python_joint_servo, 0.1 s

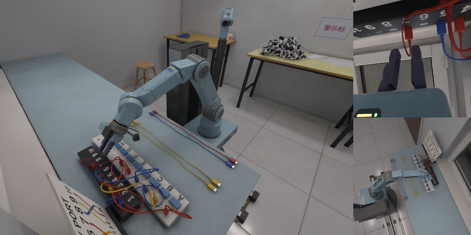R joints 87 28 -10 82 9 31 -27, 19 -676 94, -1 -70 -72, 100 2 -3, 19. Torso joints 176. Base. Camera 478 -781 555, -55 58 -60, 72 70 2
arm.servo_j([1.527, 0.497, -0.180, 1.430, 0.164, 0.541, -0.466])
arm.gripper.move(0.019)
torso.move(0.176)
base.move(0.000, 0.000, 0.000)

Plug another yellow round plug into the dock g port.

arm.servo_j([1.507, 0.460, -0.205, 1.408, 0.055, 0.687, -0.539])
